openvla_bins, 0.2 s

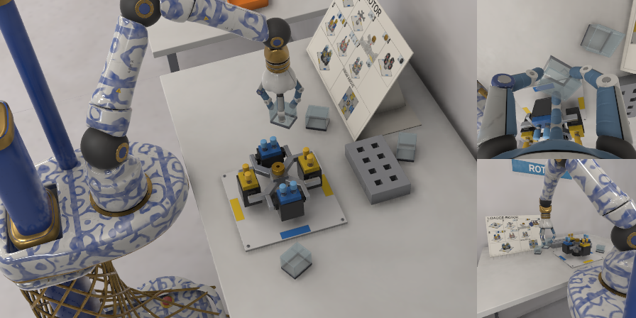R 114 -131 1949, 10 67 73, 85 32 -41, 47, tips 0 -31 145, 28 16 146, -28 16 146. Base. Camera 2358, -11 -68 -73

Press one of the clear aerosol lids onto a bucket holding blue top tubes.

118 126 91 124 105 102 58 128 128 128 128 128 128 128 128 128 128 128 128
